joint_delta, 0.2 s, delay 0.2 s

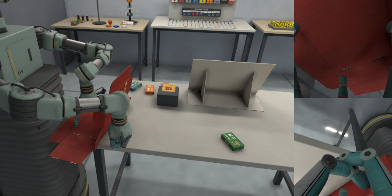R joints 87 30 -99 66 -110 93 14, 604 -212 825, -4 10 -99, -99 11 5, 90, tips 0 31 93, -14 -8 111, -97 56 128. L joints 78 11 -90 106 -138 111 54, 406 -24 825, 0 0 -100, 100 -8 0, 142, tips 0 82 147, 71 -41 147, -71 -41 146. Torso joints 316. Base. Camera 808 -880 1469, -12 86 -50, 99 15 1

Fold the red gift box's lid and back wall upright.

R500499500499500500500502t500497508i496497488m497502496 L489500487491495482477500t500499500i500500501m500500500
